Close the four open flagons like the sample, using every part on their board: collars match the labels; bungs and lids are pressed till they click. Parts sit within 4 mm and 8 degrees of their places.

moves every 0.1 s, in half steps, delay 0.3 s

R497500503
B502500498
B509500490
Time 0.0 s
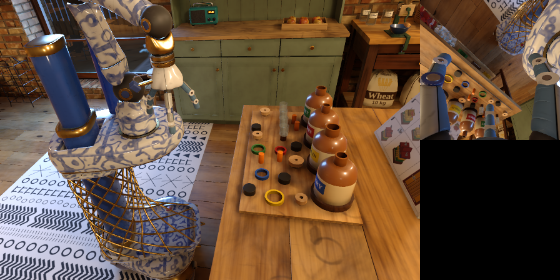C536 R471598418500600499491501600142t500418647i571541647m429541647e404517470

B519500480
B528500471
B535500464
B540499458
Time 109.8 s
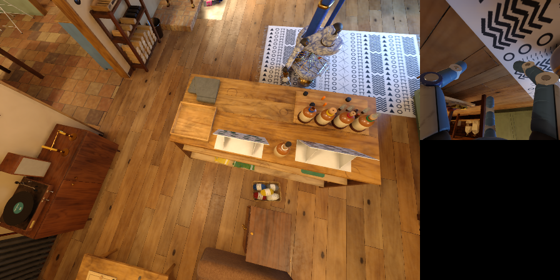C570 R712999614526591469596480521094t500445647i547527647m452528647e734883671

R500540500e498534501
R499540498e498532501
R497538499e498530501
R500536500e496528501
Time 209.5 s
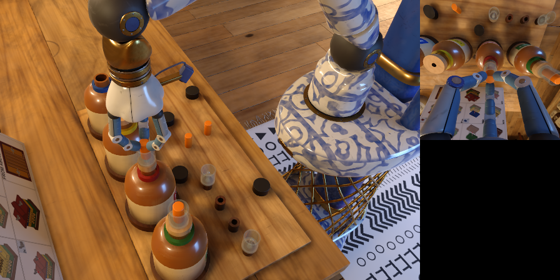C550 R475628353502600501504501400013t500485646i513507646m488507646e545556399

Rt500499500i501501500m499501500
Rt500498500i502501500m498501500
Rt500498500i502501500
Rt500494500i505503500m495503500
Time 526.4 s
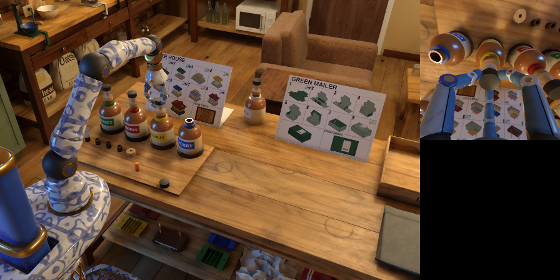C537 R445720614503600501430501572036t500475646i521513646m475512647e403644538

Rt500498500i502501500m498501500
Rt500493500i507504500m495504500
Rt500493500m496504500
Rt500495500
Ri503501501
hold
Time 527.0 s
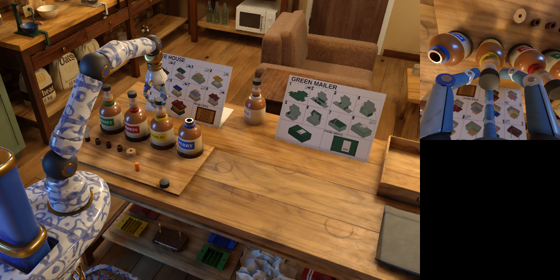C537 R444720614503600501430501572048t500468647i526516646m471515647e403644538

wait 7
R500484496t500502500i497498499m504498499
R496466493t500505499i492495498m508496498
R483458484t500502500i497498499m503499499
R464464473501498502500t500499500i501501500m499501500
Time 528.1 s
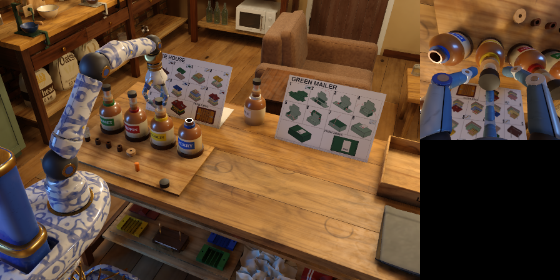C537 R444720614503600501430501572052t500466647i529517647m470517647e403644538

R442482456i504502501
R425502443498498501500
R420516439
R426526445
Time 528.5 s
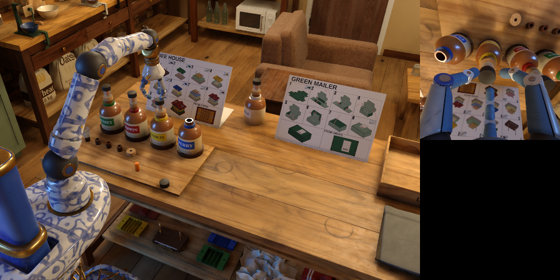C537 R440712611502600502430500571045t500468646i526515646m474515646e397639531

R436538450499498503500
R446552458
R455570465
R462586472498498501500
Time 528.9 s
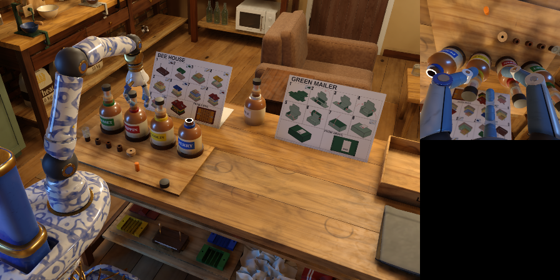C537 R423717598502600502429500571049t500467646i528516646m472516646e387632521

R469596477
R480600482499498503500
R484602486
R489602490
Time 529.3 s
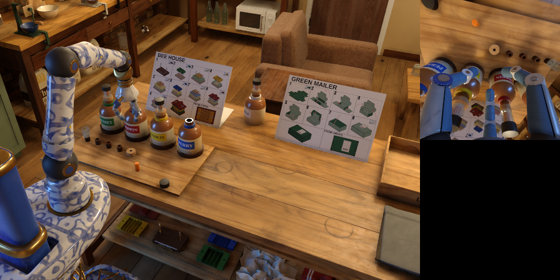C537 R415731593501600501428500570049t500467646i528516647m472516646e386632520

R494596494500500500500
R498586497
R498562497
R498536497
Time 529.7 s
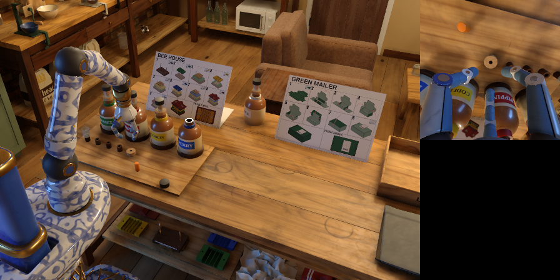C537 R412755591500600500428500569049t500467646i528516647m472516646e392636529

R498516497
hold
hold
hold
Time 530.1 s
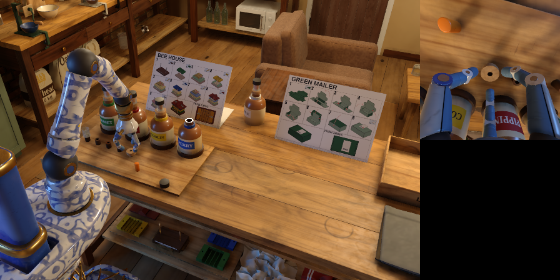C537 R412765591500600500428500569049t500467646i528516647m472516646e395640535

hold
hold
R502500499
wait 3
R499510498t500504500i496498500m504498500
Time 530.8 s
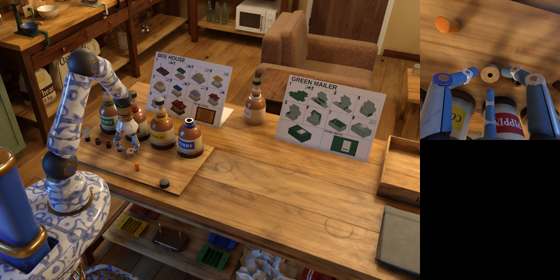C537 R412765591500600500428500569049t500467646i528516647m472516646e395640535

R499522498
R499526498t500504500i496498500
R499520498t500504500i496498500m504498500
R498512497t500504500i496498500m503498500
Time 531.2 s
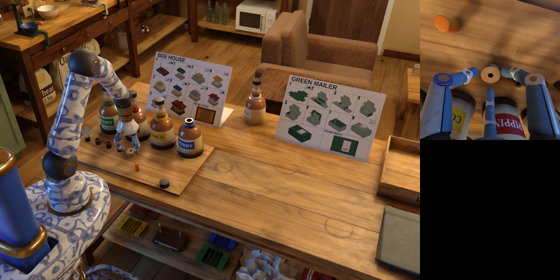C537 R412767591500600500428500569044t500470646i526515647m475515646e396641536

Rt500504500i496498500m503498500
Rt500501500i499499500m501499500
Rt500504498i494496497m506496497
Rt500508497i489493495m512493495
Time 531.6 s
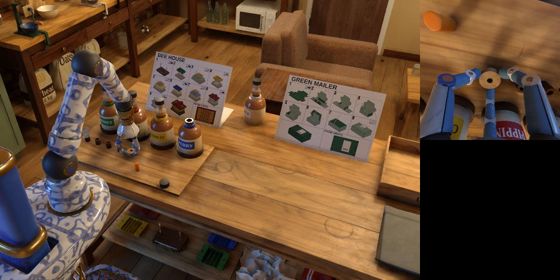C537 R412770591500600500428500569037t500474647i523513647m477513647e397642538

Rt500511496i486492494m514492494
Ri487493494
Rm512493495
R499496498
R499480498
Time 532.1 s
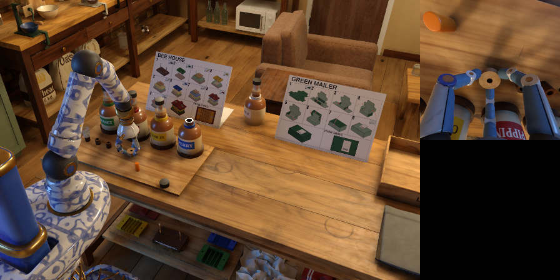C537 R412770591500600500428500569034t500474646i522512646m479513646e397642538

R499456498
R501424497
R505400497
R512390497498502501500
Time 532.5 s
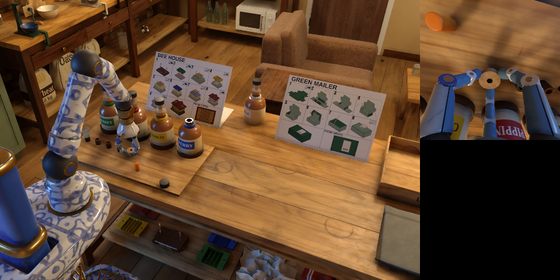C537 R412767591500600500428500569034t500474646i522512646m479513646e395640535

R521388499498504501500
R531394500498504501500
R540400501500504500500
R553414505500506500500
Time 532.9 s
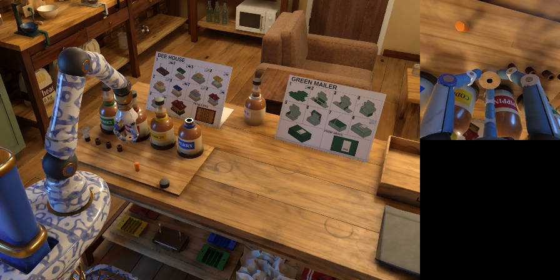C537 R414746591500600500429500570034t500475646i522512646m479513646e389633523

R563428506498508501500
R574444506498508501500
R586458506500506500500
R597472508500506500500
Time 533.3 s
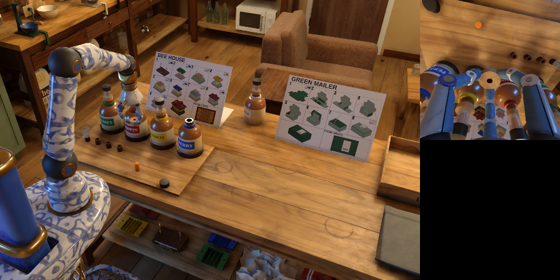C537 R423726593500600501431500573034t500475646i522512646m479513646e388632520

R605486510500508500500
R612496513500508500500
R615502511502506499500
R615508511502506499500
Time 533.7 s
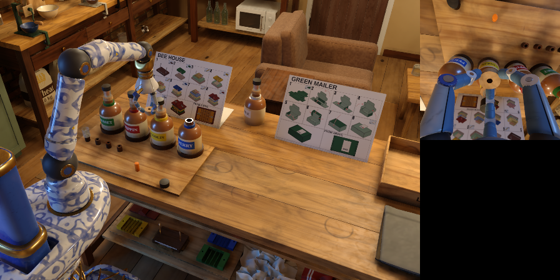C537 R442717595499600500435500576034t500475646i522512646m479513646e398637525

R610516510502506499500
R586534506501506497500
R555548501501506497500
R523546500
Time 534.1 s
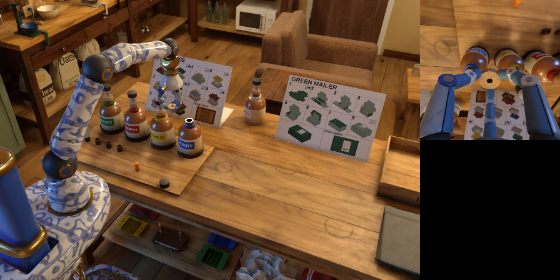C537 R466717598499600500439499579034t500475646i522512646m479513646e413648534

R506538499
R498522497
hold
hold
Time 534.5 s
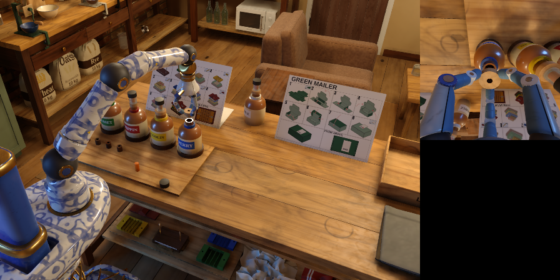C537 R477726599499600500441500581034t500475646i522512646m479513646e419653537

Rt500510496i487494495m512492495
hold
hold
R497502495
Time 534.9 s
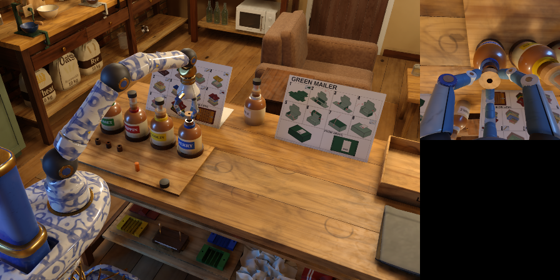C537 R477727599500600500441500581034t500475646i521512646m479513646e418653537

hold
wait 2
R496506498
R493510497499500498500
R495514496
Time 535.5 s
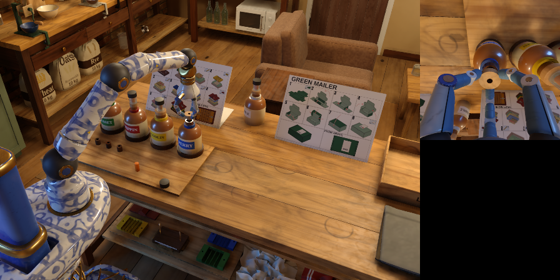C537 R477728599500600500441500581034t500475646i521513646m478512646e418653537

R497514495
R498520497
R498522497
R498516497
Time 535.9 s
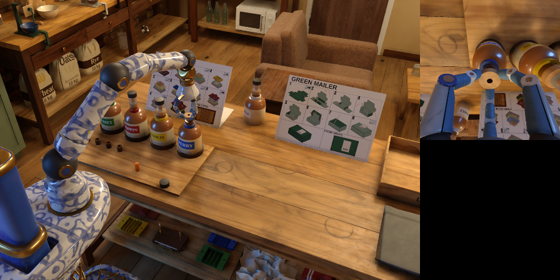C537 R476730599501600499441501581034t500475646i521513646m478512646e418653537

hold
hold
Rt500505499i494497498m506496498
R498502497t500500501i499500500m500500501
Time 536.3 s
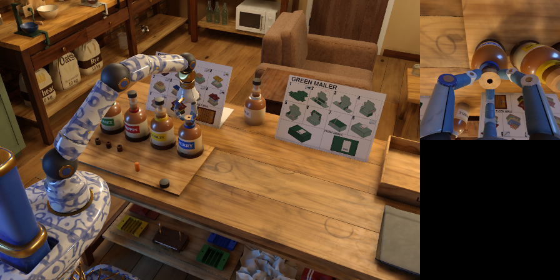C537 R476732599501600499441501581036t500474647i522513646m477513647e419653538

Rt500499500i501500500m499500500
Rt500499500i501501500m499501500
R497502495t500498499i502501500m498501499
Rt500497500i502501500
Rt500495500i505502500m496502500
R498500497i504502500
hold
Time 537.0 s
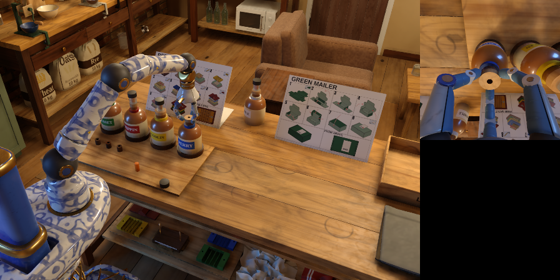C537 R476733599501600499441501581040t500472646i524514646m476514646e418653537

Rm498501500
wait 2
R498484497
R498468497
R497474495
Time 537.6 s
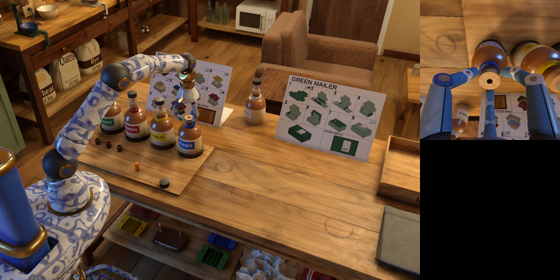C537 R476732599501600499441501581048t500468646i528516647m472516646e418653537

hold
R498502497
hold
Rt500502500i498499500m502499500
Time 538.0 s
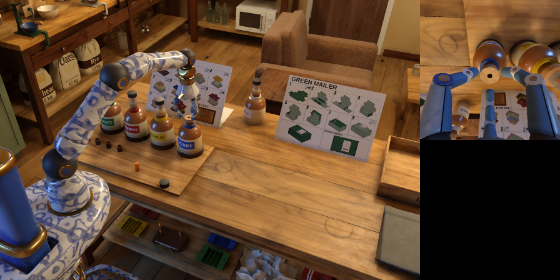C537 R476728599501600499441501581048t500468646i528516647m472516646e418653537

Rt500508500i493496500m507497500
Rt500512500i490494500m510495500
Rt500512500i490494500m510495500
Rt500511500i490494500m510494500
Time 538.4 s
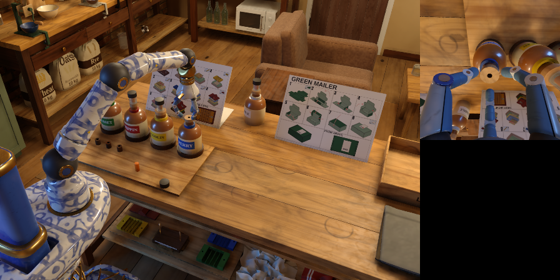C537 R476728599501600499441501581044t500470646i526515647m474515646e418653537

Rt500502499i497498499m503498499
Rt500506498i492495497m507495497
Rt500502500i498499500m503498500
Rt500502500i497498499m502498500
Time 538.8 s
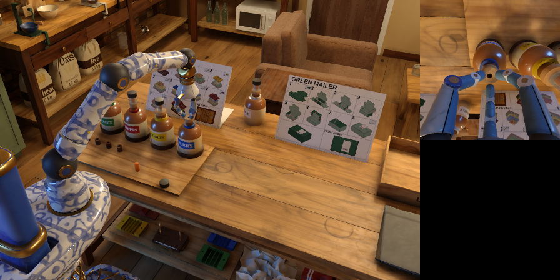C537 R476728599501600499441501581019t500483646i515508646m484509646e418653537

Rt500504498i494497497m506497497
Rt500499501i501501501m499501501
Rt500502499i497498499m503499499
Rt500505498i494497497m506497497
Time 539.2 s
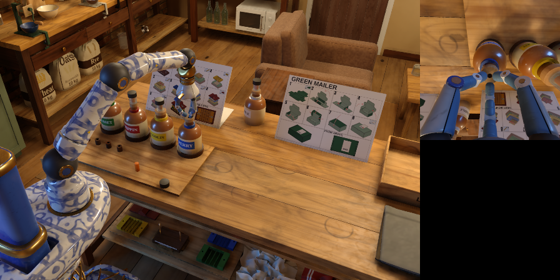C537 R476728599501600499441501581011t500486645i511506645m488507645e418653537

Rt500499501i501501501m499501501
Rt500502499i498499499m502499499
Rt500496502i506503503m495502503
Ri504502502
Rt500497502
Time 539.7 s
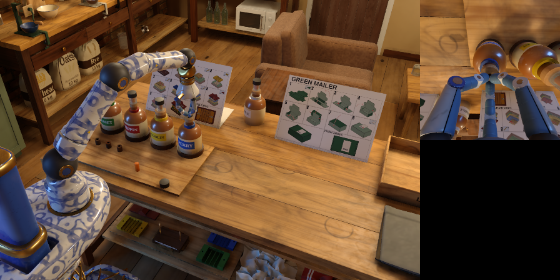C537 R476728599501600499441501581006t500488645i508505644m491506644e418653537

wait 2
R498504497
R498508497
R497514495
R497518495
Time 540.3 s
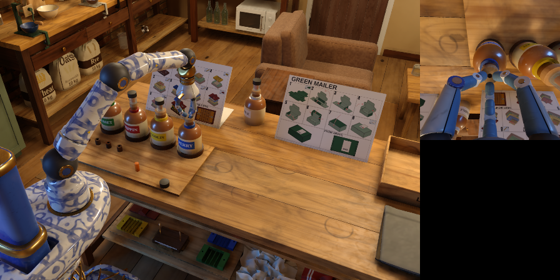C537 R476728599501600499441501581013t500485647i512507646m487507646e418653537

R498522497
R498528497
R498530497
R496526498
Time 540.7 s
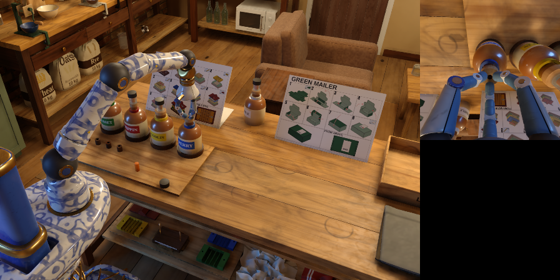C537 R476729599501600499441501581013t500486646i512507646m487507646e418653537

R496520498t500503499i496497498m504498498
R498512497t500507497i492494496m509495496
R498500497t500509496i488492494m512493494
R494488499i491494495
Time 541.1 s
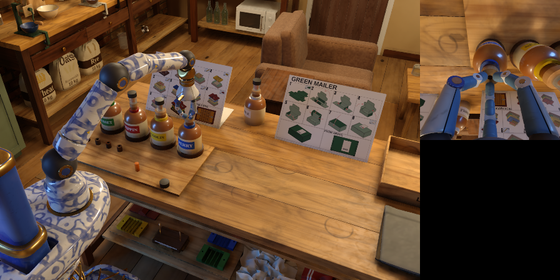C537 R476729599501600499441501581012t500486646i512508646m487507646e418653537

R495486496t500494503i506504504m494504504
R497494495t500494503m494504504
hold
hold
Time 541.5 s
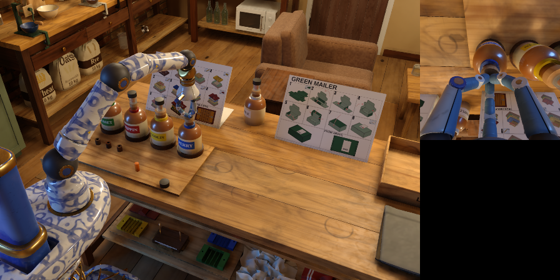C537 R476728599501600499441501581000t500491644i506503643m494503643e418653537

R497480495t500497500i503502500m497502500
R492460495500498500500t500492500i507504500m493504500
R480448498t500487500i512507500m488507500
R466446502500498500500t500487500i512507500m488507500
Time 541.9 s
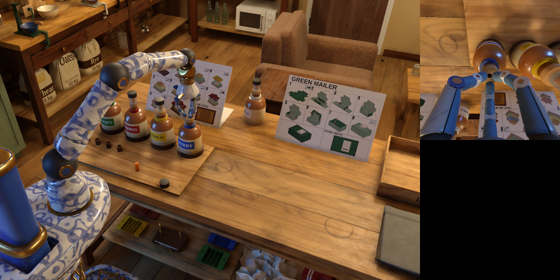C537 R476728599500600499441501581012t500486646i512507647m488507647e418652537

R447452505500498500500t500492500m492505500
R429462506500496500500i504502500
R409474512
R395484513501498502500
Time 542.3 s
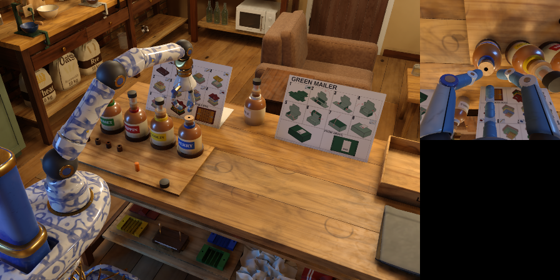C537 R470715600501600499440501580040t500471646i524514647m476514647e413648536

R389492514501498502500
R389500514500496500500
R387506515
R387512515499498503500
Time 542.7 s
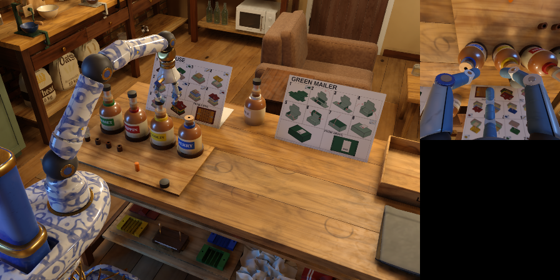C537 R452711603501600500439501579042t500471647i525515647m475515647e401640532

R389514514499498503500
R389518514501496502500
R389520514501496502500
R391520513
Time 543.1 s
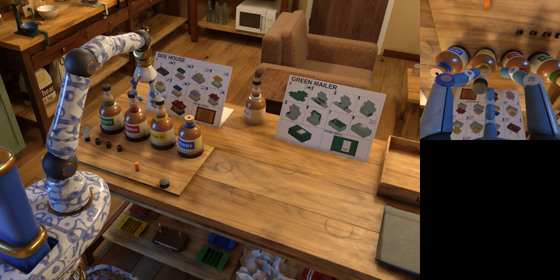C537 R426713608501600500437501578043t500471646i525515647m475515647e392636529

R391524513499498503500
R391528513501496502500
R392532515
R393534514
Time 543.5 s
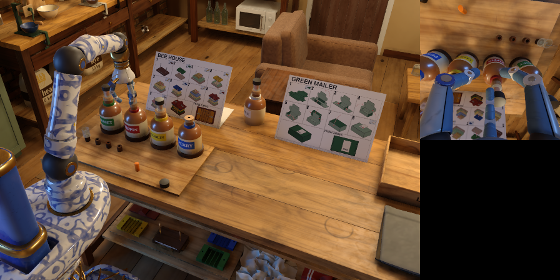C537 R406717611501600500436500577043t500471646i525515647m475515647e385635529

R398542514500498500500
R400548513
R405554514501498502500
R415560510
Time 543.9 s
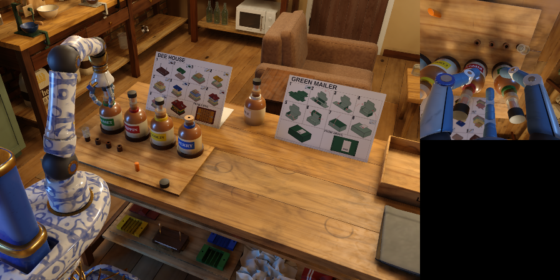C537 R383724615501600500435500576043t500471646i525515647m475515647e380636533

R430566508501498502500
R443572507
R460576504
R477574500
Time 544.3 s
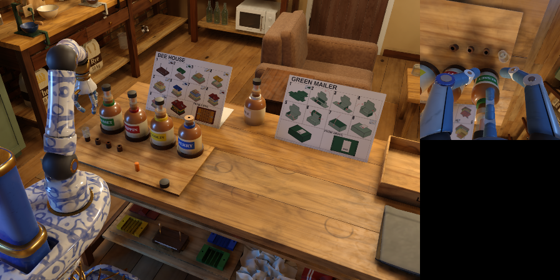C537 R363737618501600500433501575043t500471646i525515647m475515647e376640542

R490558499
R496540498
R501520497
hold
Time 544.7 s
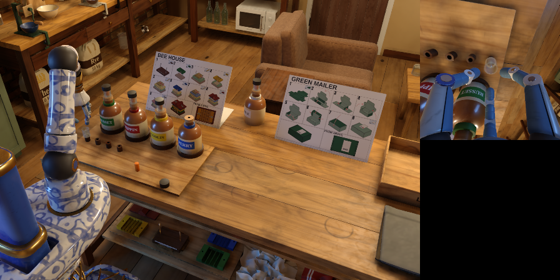C537 R357751619500600500433501575043t500471646i525515647m475515647e375644549

hold
hold
R498516497t500503500i498499500m502499500
R500530496t500505500i496498500m504497500
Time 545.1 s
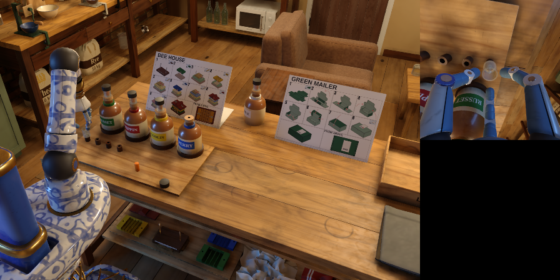C537 R357755619500600500433500574043t500471646i525515647m475515647e375645550

R500534496
R500528496t500505500i496498500m504498500
R499518498t500505500i496498500m504498500
Rt500505500i496497500m504498500
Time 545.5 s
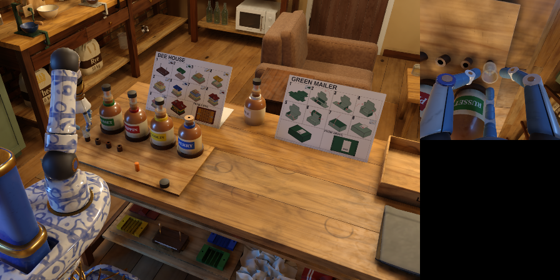C537 R357758619500600500433500574037t500474646i523513647m477513647e375647552

Rt500501500i499499500m501499500
Rt500504498i494496497m506497497
Rt500508496i489493494m511494494
Rt500511495i486492493m514492493
